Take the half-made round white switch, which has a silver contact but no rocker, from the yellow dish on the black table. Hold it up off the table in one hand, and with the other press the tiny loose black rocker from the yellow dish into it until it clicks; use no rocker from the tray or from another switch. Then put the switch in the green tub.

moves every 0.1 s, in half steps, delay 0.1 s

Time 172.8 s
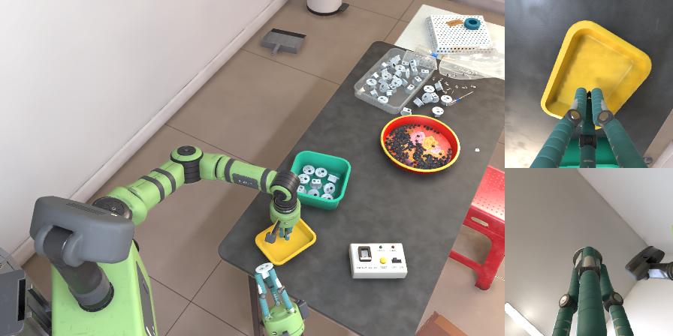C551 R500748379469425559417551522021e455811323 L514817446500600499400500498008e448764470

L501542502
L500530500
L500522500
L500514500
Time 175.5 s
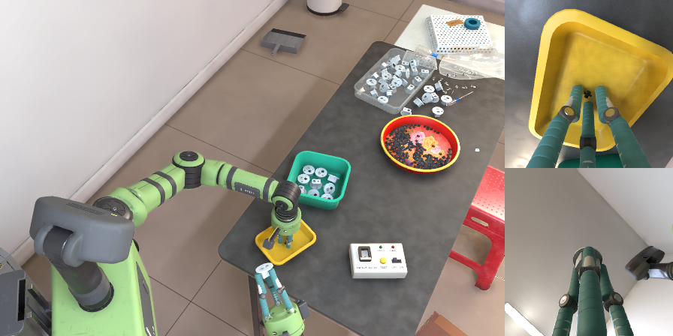C551 R500748379469425559417551522021e455811323 L515827447500600500401500513019e448767469

L501502497500554500500
L500502500500552500500
L500502500500546500500
L500500500500538500500
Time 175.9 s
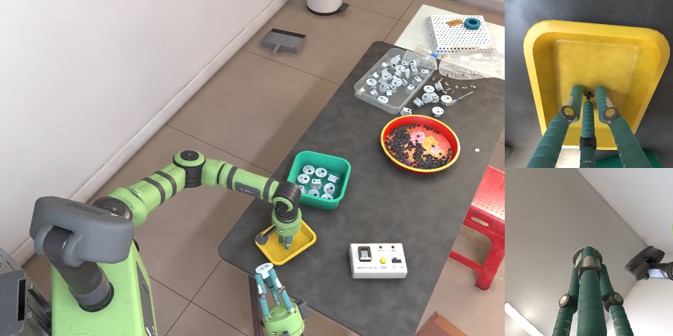C551 R500748379469425559417551522021e455811323 L515827447500600500409500541019e448766469

L500500500500524500500
hold
hold
L500500500500502500500
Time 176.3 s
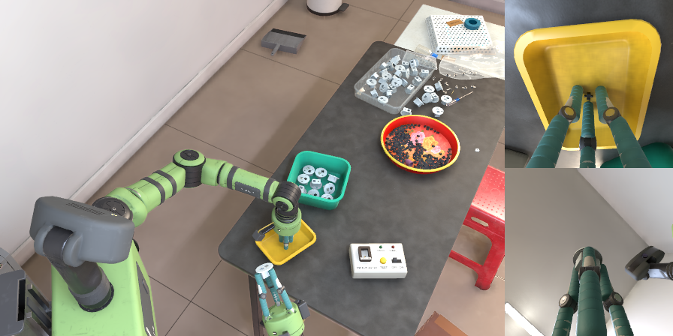C551 R500748379469425559417551522021e455811323 L515828447500600500415500553019e448766469

hold
hold
L500500500500500500481
hold
hold
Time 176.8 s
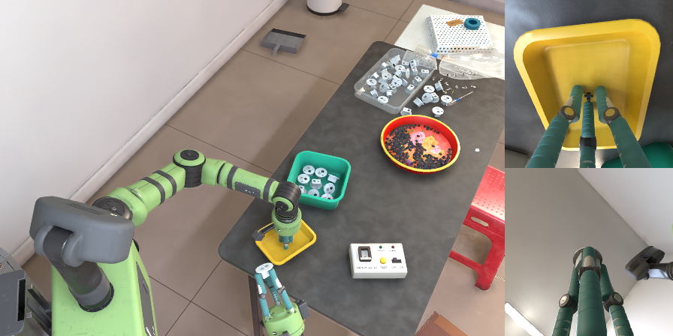C551 R500748379469425559417551522021e455811323 L515828447500600500415500553012e448766469

hold
hold
hold
L500492500
L500484500
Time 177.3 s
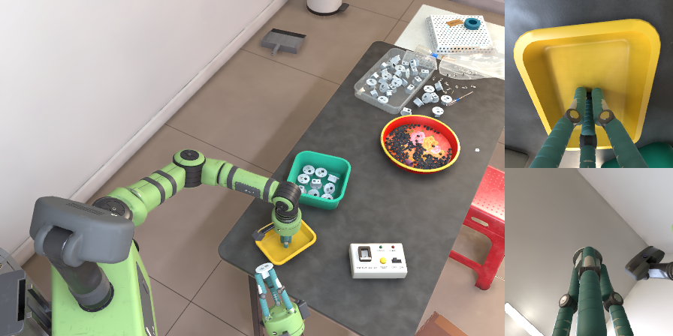C551 R500748379469425559417551522021e455811323 L515828447500600500415500553009e448766469

L502470499
L500462500
L500462500
L500468500
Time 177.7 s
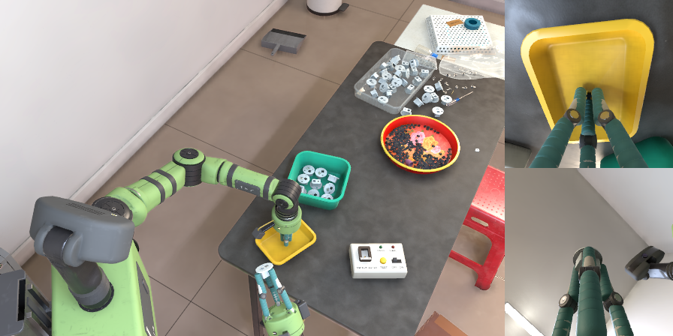C551 R500748379469425559417551522021e455811323 L515824447500600500415500553009e448764469

L500480500
hold
hold
hold
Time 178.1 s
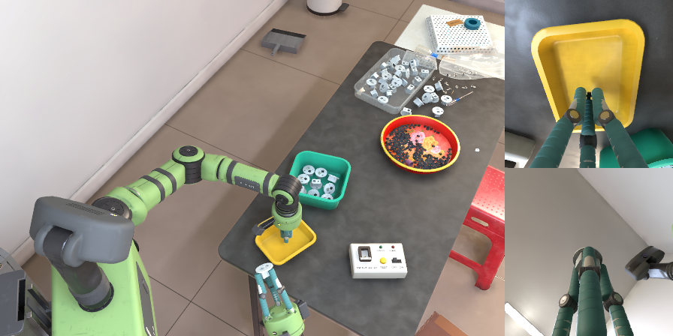C551 R500748379469425559417551522021e455811323 L515820447500600500415500553009e449763470

L499492498
L499482496
L493460488495498498500
L488436479490498497500
L480410463485496493500
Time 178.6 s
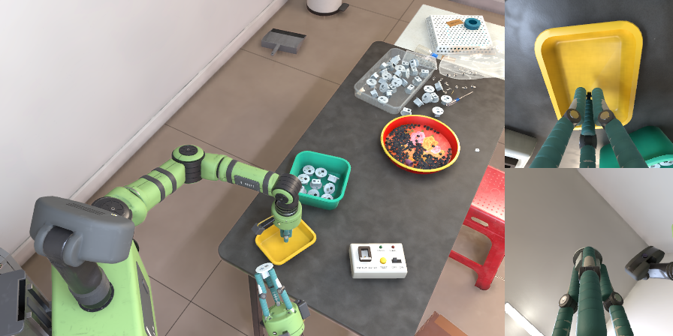C551 R500749379469425559417551522021e455811323 L514817446501600499415501553009e448761471

L474388448480496492500
L468378437476494492500
L465372430473494491500
L464372426471494490500
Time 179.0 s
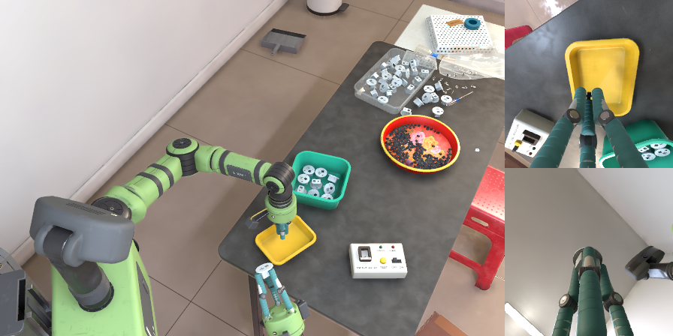C551 R500749379469425559417551522021e455811323 L511803440505599491414509551009e446758473

L465374423471494490500
L466376421471494490500
L467378418471494490500
L468378414471494490500
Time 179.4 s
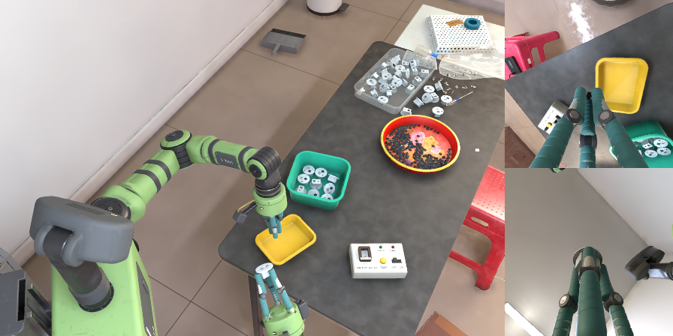C551 R500748379469425559417551522021e455811323 L506783429511597476413521545009e443753476

L469378411471494490500e511464500
L470378409471492490500
L471380406468492489500
L470382402468492488500
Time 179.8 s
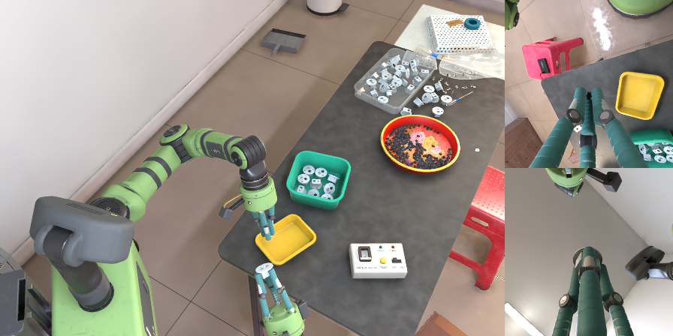C551 R500749379469425559417551522021e455811323 L501764415518591463413533538009e445748476

L472386402468494488500
L474394403471494490500
L478404406472494489500
L484428416478496491500
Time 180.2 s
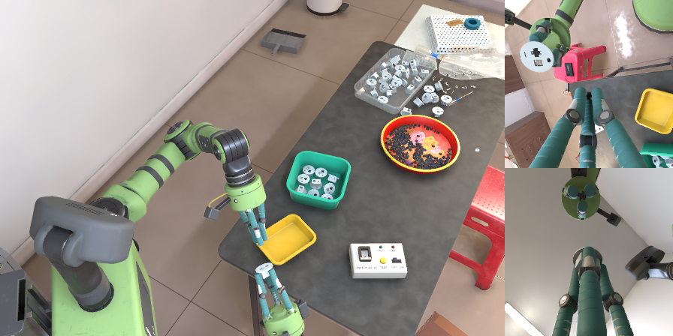C551 R500748379469425559417551522021e455811323 L497747400525582449414543528009e449742474

L491452431482496492500
L498482449
L504502466
L507512478
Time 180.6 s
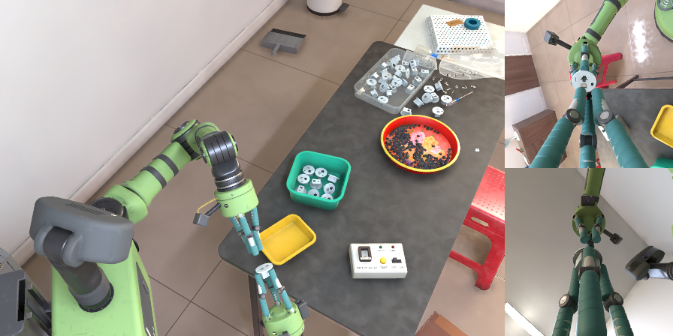C551 R500748379469425559417551522021e455811323 L495737389530576442416550521009e454739470

L506514487498500501500
hold
L503504497
hold
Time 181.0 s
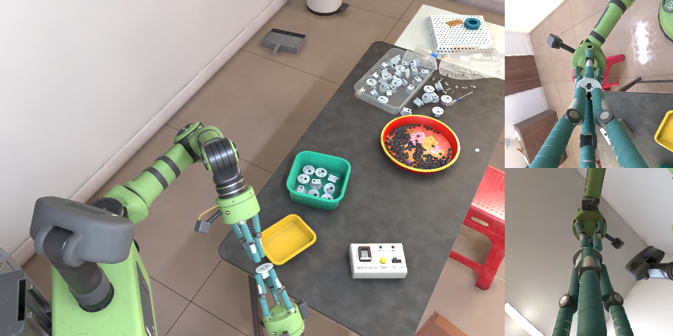C551 R500748379469425559417551522021e455812323 L496739386530575441416550520009e456740469

hold
L500500500
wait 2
L501502497
L502506495
L503512490
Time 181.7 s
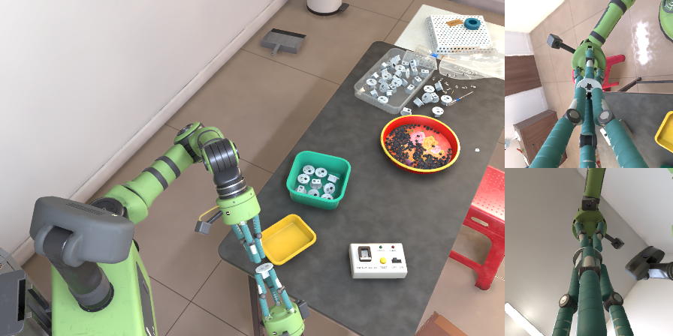C551 R500748379469425559417551522021e455812323 L496739386530575441416550520009e456740469

L504516488
L504518488
L506516487
L505514490498498501500
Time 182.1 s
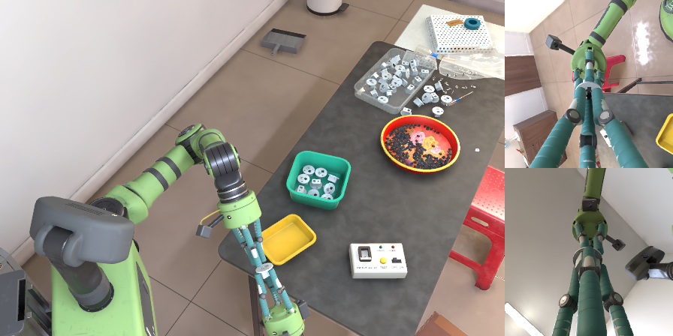C551 R500748379469425559417551522021e455812323 L496741384530575441416550520009e457741469

L504510492
L502508495
L503504497500500500500
hold
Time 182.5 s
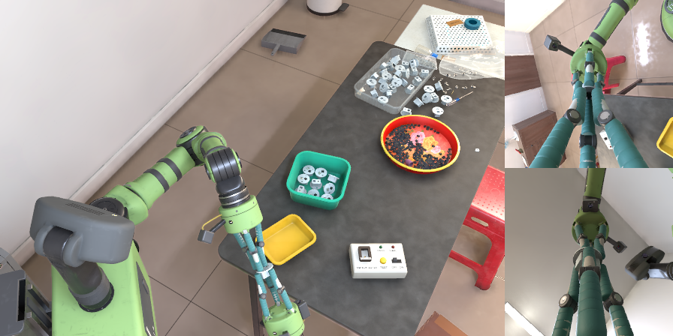C551 R500748379469425559417551522021e455812323 L497743382530574440416550519009e457742468

L501502497
hold
hold
hold
L502502499
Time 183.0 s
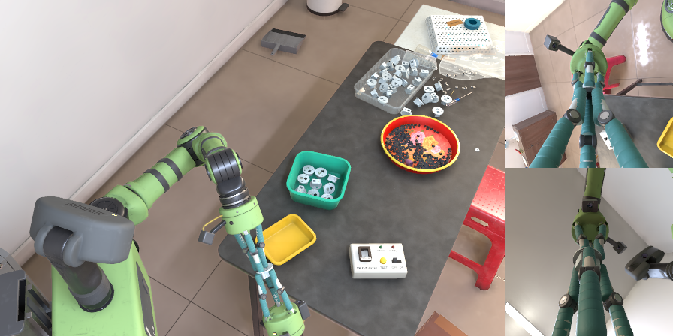C551 R500749379469425559417551522021e455812323 L497743382530575441416550520009e458742468

L503502501
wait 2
L503502501
L503502501
hold
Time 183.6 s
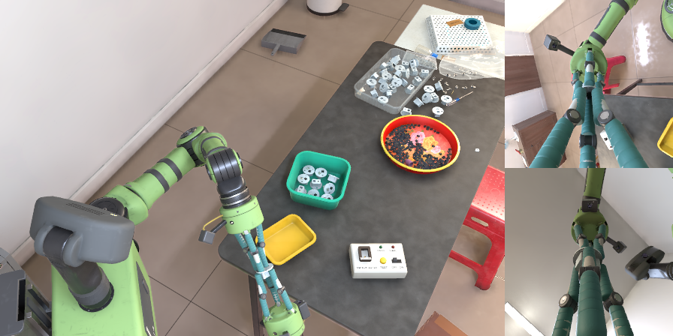C551 R500749379469425559417551522021e455812323 L497743383530574440416550520009e457742468

L505502502
hold
hold
hold
L503500501500498500500
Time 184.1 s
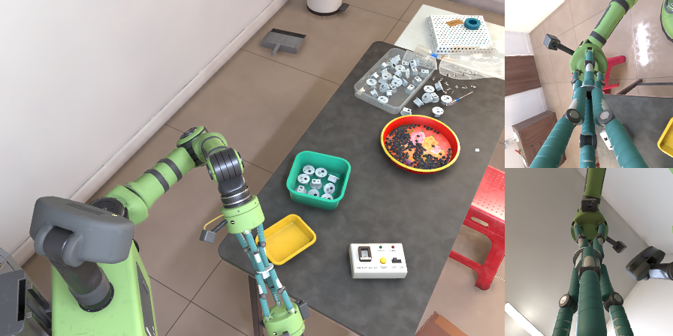C551 R501749379470425559417551522021e455812323 L498743383530575440415550520009e457743468

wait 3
L502500499
hold
L501500497
L499500498
hold
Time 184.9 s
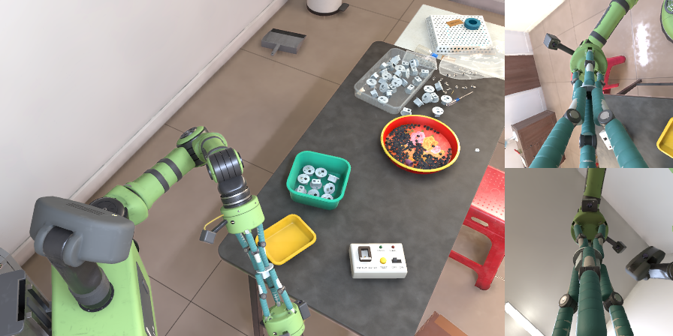C551 R501749379470425559417551522021e455812323 L498743383530575441415549519009e457742468

L499500498
L499500498
L499500496
hold
L499500496
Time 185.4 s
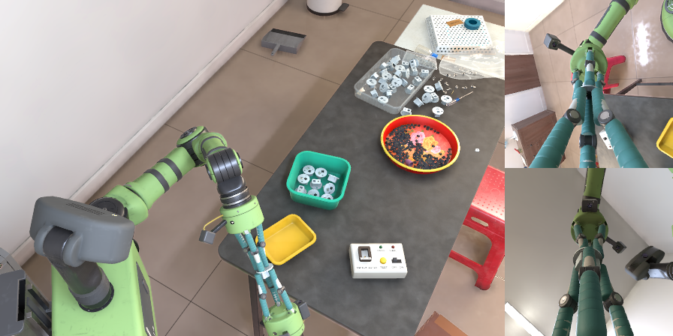C551 R500749379469425559417551522021e455812323 L498743382530575441415550519009e458742468

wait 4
L500502500
hold
L501502502
hold
L501502504
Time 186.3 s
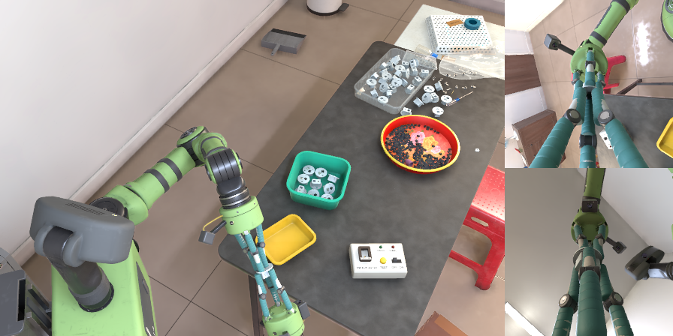C551 R500749379469425559417551522021e455812323 L497743382531574441415550519009e458742468

hold
L501502504
hold
hold
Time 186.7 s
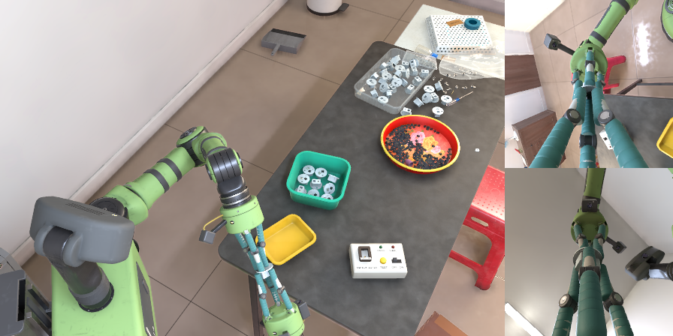C551 R500749379469425559417551522021e455812323 L498743383530574440415550519009e457743468

L501502502
L502502499
hold
L501502497
hold
L500502496
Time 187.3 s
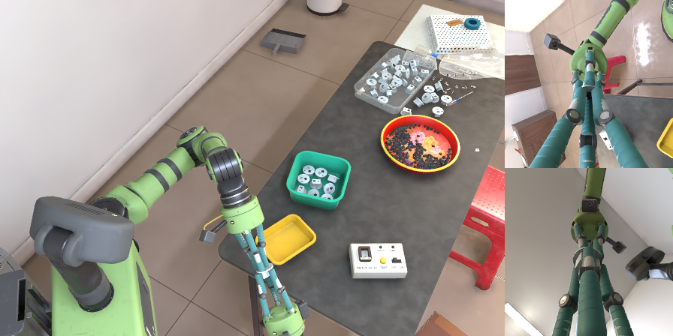C551 R500749379469425559417551522021e455812323 L498743383530574440415550519009e457743468

hold
hold
hold
L499502498500500500510
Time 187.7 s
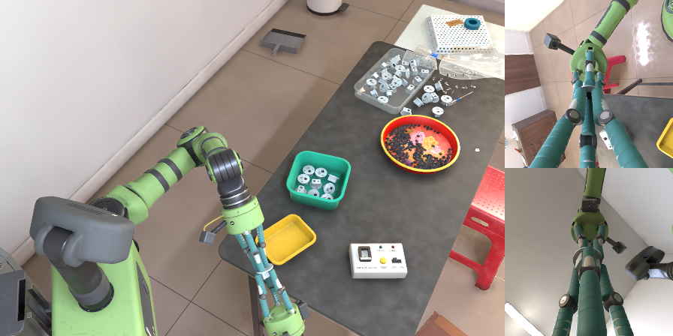C551 R500749379469425559417551522021e455812323 L498743382531575441415550519009e458742468

L499502498500502500504
hold
L502502499
L500502500
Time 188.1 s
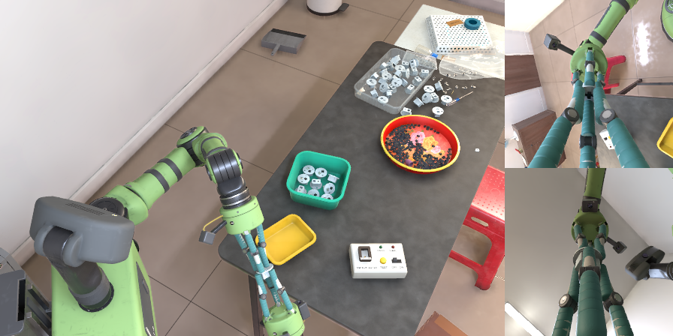C551 R500749379470425559417551522021e455812323 L497743382530575441416550519013e458742468

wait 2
L499498503500500500519
L498494505
L493490505
L488486502
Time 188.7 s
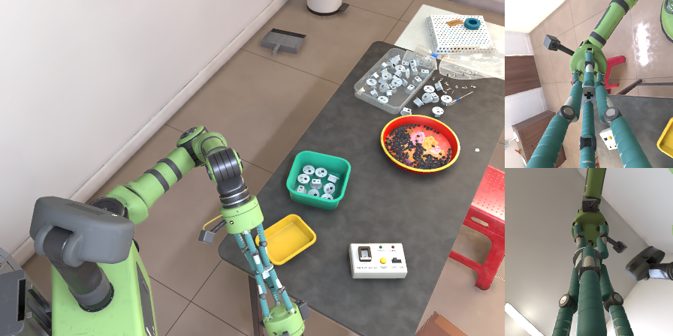C551 R500749379469425559417551522021e455812323 L497743383530575441415550520030e457742468

L478488493
L474490486
L476496481
L482500481
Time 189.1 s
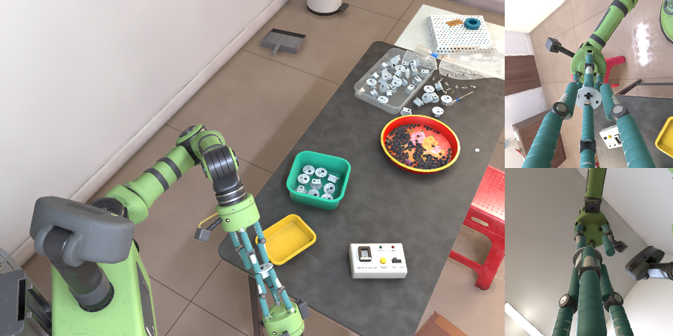C551 R500748379469425559417551522021e455811323 L494741382530575441416550519032e457741468

L491508482
L499512485
L504514488
L506516487
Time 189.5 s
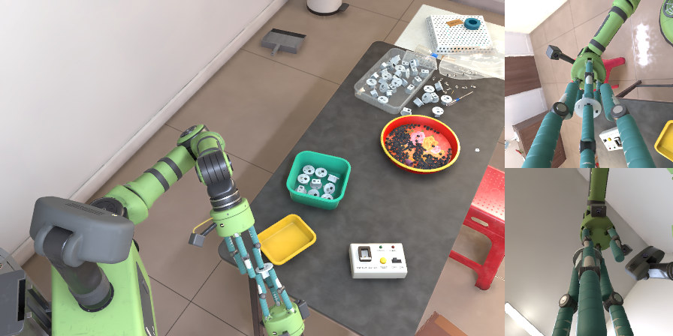C551 R500749379469425559417551522021e455812323 L493742380530575441416550519032e458741467

L505518485
L507520485
L506520483
L506522483499502503500
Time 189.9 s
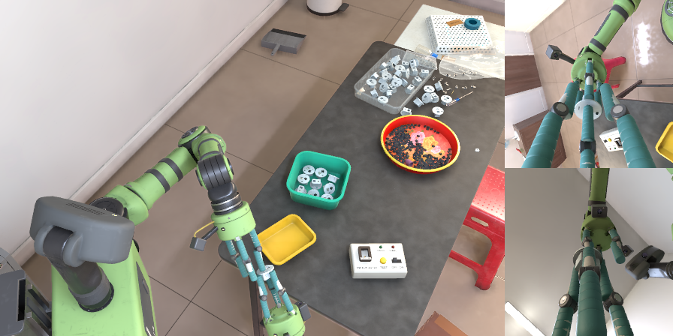C551 R501750378470425559417551522021e455812322 L494743378531574441416550519032e459741467

L506522481
L506524481
hold
hold
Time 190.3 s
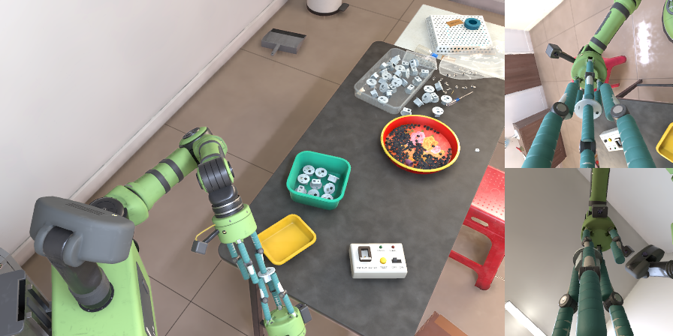C551 R501750377470425559417551522021e455812322 L494744378532575442416551518032e460741466

hold
hold
L500514489498504505519
L497508493
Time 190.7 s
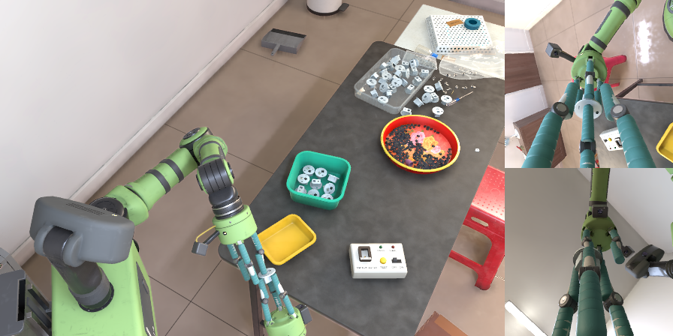C551 R502751377470425559417551522021e455812322 L494745378533575442416551518033e460741466

L494498502
L493488511
L491482516
L497480520
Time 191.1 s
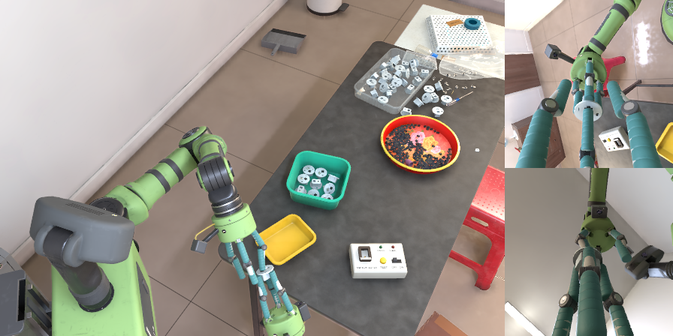C551 R501749378469425559417551522021e455812323 L494744378531575441415550519050e459741467

L509484524
L521490528
L527500526
L529506521
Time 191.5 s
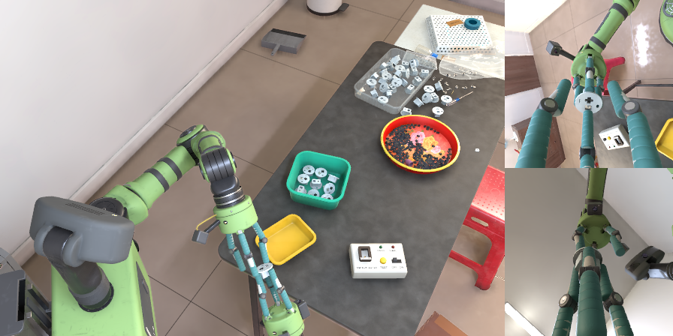C551 R500748379469425559417551522021e455811323 L495741382530575440415549519052e458741468

L524512512
L517514500
L512516493
L507512491
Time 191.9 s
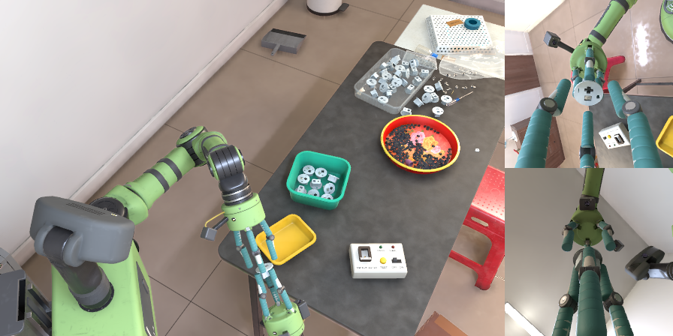C551 R500748379469425559417551522021e455812323 L498743384530575440415549519052e457742468

hold
hold
hold
hold
L500500500500500500460
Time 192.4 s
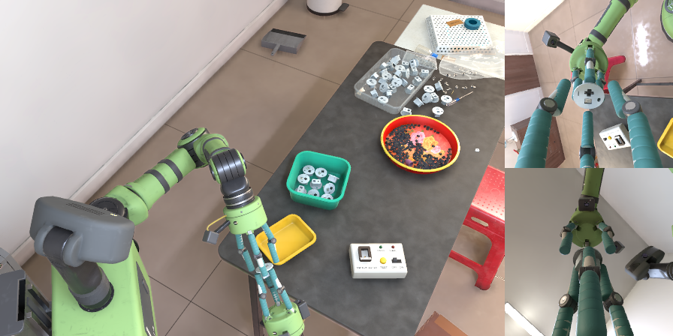C551 R500748379469425559417551522021e455812323 L499744383530575441415549519052e458743468

L502500499500500500460
L500500500500500500460
L500500500500500500490
L500500500500500500490
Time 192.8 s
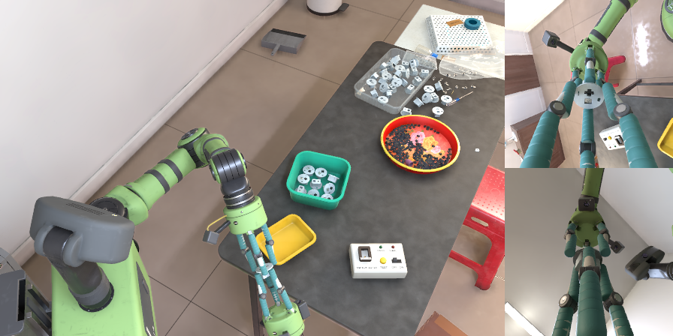C551 R500749379469425559417551522021e455812323 L499744383530575441415549519037e458743468

L500500500500500500490
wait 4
R500500500500500500515
hold
hold
hold
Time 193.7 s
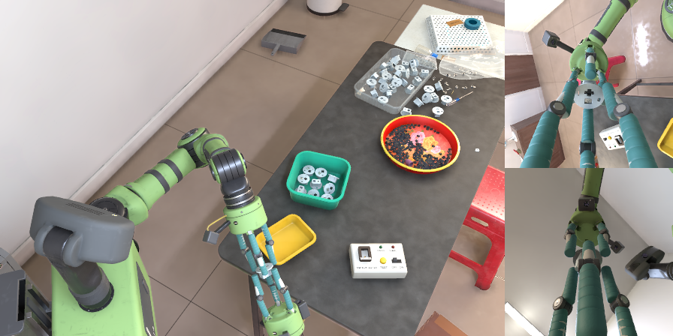C551 R500748379469425559417551522036e455812323 L499744383530575441415549519037e458743468

hold
L500498500
L498494505
L493484511
L492478524500498500500
L491476538500494500500
L499484556500486500500
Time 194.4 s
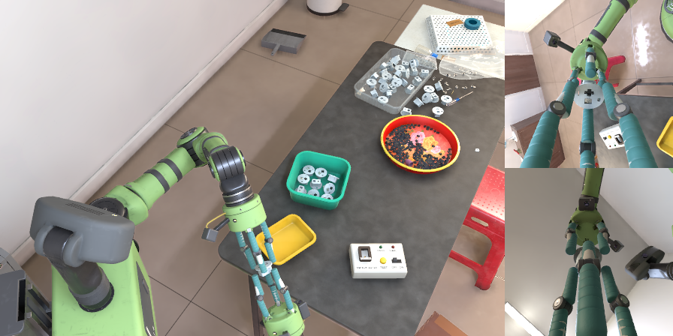C551 R500749379469425559417551522036e455812323 L498743384530575441415549519037e457742468

L508502572501476502500e446498537
L521520586501466502500
L530540598503458503500
L537550604503452503500
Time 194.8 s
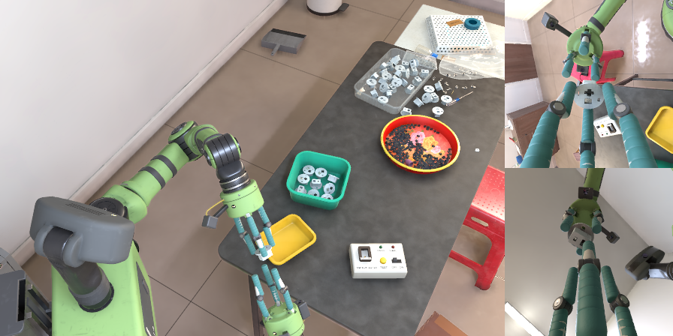C551 R500749379469425559417551522036e455812323 L499742394535575444413549510037e450742473

L538556607503450503500
L539558609501448504500
L539560609501448504500
L539560609501448504500
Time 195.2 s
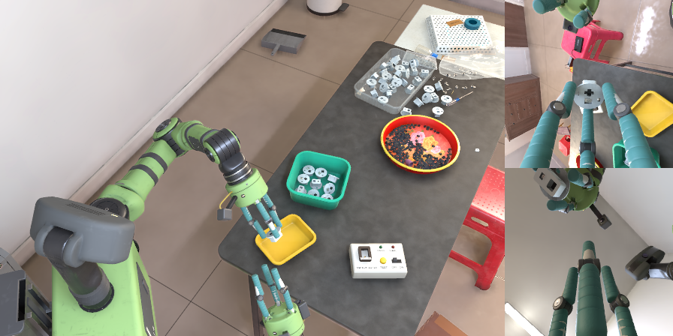C551 R500748379469425559417551522036e455812323 L505749410547576455413547489037e439745479

L541558609503448503500
L539558611503448503500
L539558611503448503500
L538558612503448503500
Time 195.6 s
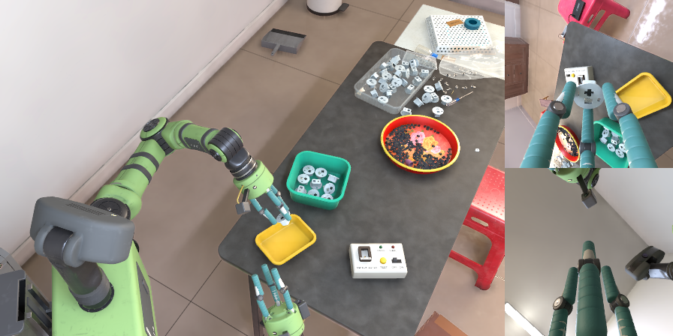C551 R500748379469425559417551522036e455812323 L511758426556577470418546465037e430747481

L537558610503448503500
L537558610503448503500
L539558609501450504500
L539558609501450504500
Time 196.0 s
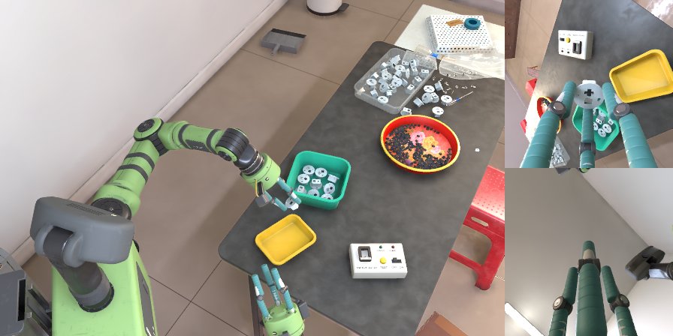C551 R500748379469425559417551522036e455812323 L517767444560579487430545445037e426749482

L537558610501448504500
L537558610503448503500
L537560610503448503500
L536558608503448503500
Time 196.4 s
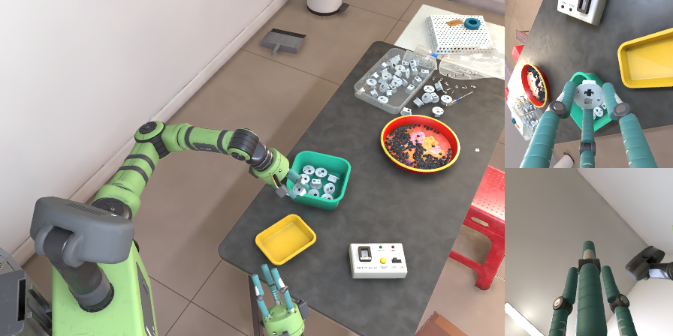C551 R500748379469425559417551522036e455812323 L523776461560580504446544428037e426751482

L534558609503448503500
L533556605503450503500e536516487
L531552600503454503500e537512486
L526544582501462504500
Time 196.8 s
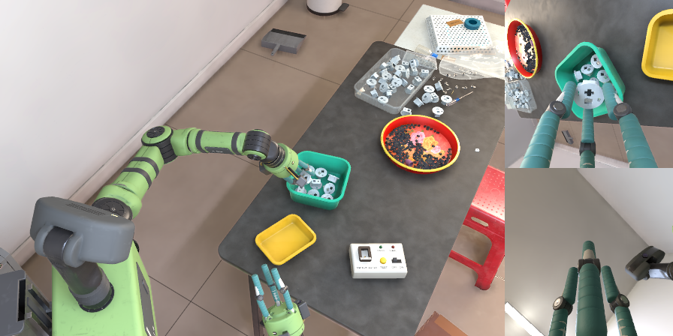C551 R500748379469425559417551522036e455812323 L528785477555581521467544417037e430754480

L521532561501470502500
L512520538
L507510519502490499500
hold
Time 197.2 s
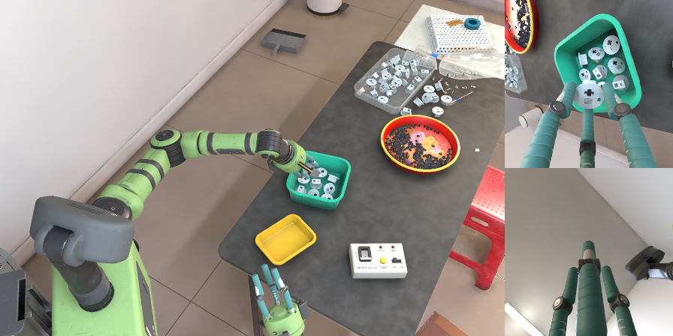C551 R500749379469425559417551522036e455811323 L532792489548582531482544412037e436756478

hold
hold
hold
L502506506501504502500
L504516511503508503500
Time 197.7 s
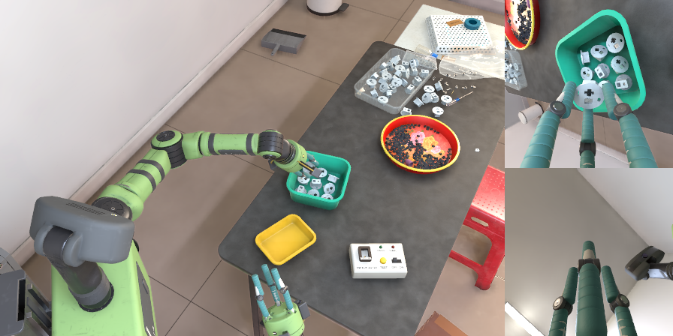C551 R500749379469425559417551522036e455811323 L532792490548581532483545412037e436756478

L507532525509516507500
L511546534514524510500
L513558546519530512500
L514566550519534512500
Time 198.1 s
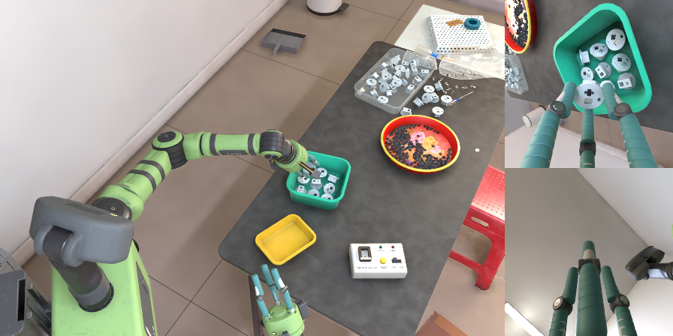C551 R500748379469425559417551522036e455811323 L533796492548582532476547415037e436757478

L514566548519532512500
L513564540517526511500
L512560527511518507500
L509556518508510504500
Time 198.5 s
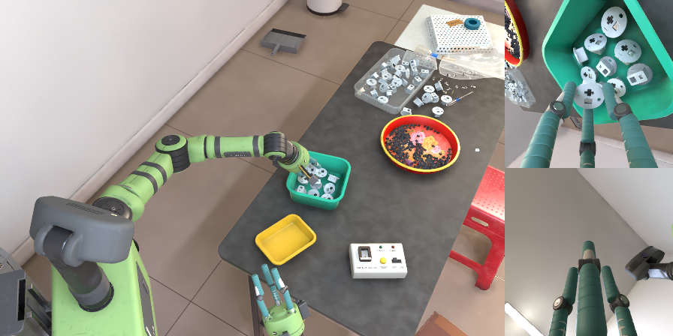C551 R500748379469425559417551522036e455811323 L536807500548582532458553426037e439760476

L506552511
L505548507
L504538505
L503530503
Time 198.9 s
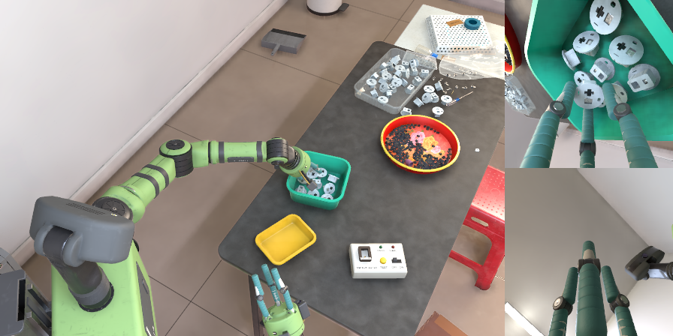C551 R500749379469425559417551522036e455811323 L537815502548582532455554429037e441762474

L502520499
L502512499
hold
L500502500
